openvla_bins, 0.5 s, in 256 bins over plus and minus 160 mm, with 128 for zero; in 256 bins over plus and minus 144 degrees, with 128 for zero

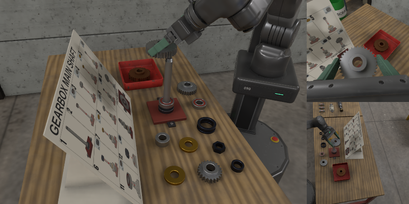R 22 -164 705, -64 35 68, 45 -54 71, 89. Base. Camera 537, 2 -79 -61

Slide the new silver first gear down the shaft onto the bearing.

144 138 119 128 128 128 182 128 128 128
